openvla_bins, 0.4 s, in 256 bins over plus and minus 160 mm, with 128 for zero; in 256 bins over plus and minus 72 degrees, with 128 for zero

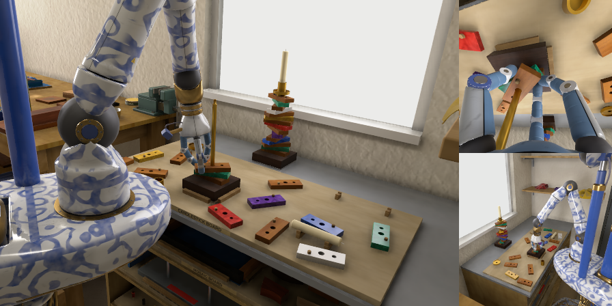R -87 28 1051, 10 92 37, -19 -35 92, 29, tips 0 -43 148, 8 10 147, -9 10 148. Base. Camera 499, 5 -93 -36

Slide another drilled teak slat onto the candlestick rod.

112 110 124 128 129 128 140 128 116 127 153 138 127 106 138 128 128 128 128
